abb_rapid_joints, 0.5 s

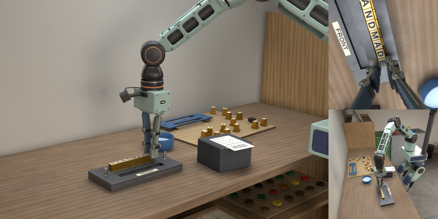R joints -28 51 20 82 -21 51 -36, 467 384 853, 0 0 -100, 100 1 0, 14. Torso joints 354. Base. Camera -521 1166 1298, 74 -62 -25, -64 -77 2
MoveAbsJ [-28.4,51.2,20.4,81.6,-20.8,50.9,-35.8], vmax, fine, tool0;
g_MoveTo 13.9;
Set_torso [353.8];
Set_base [0.0,0.0,0.0];

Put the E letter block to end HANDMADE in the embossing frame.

MoveAbsJ [-28.4,51.2,20.4,81.6,-20.7,51.0,-35.8], vmax, fine, tool0;
g_MoveTo 28.1;
Set_base [-0.1,0.1,0.0];
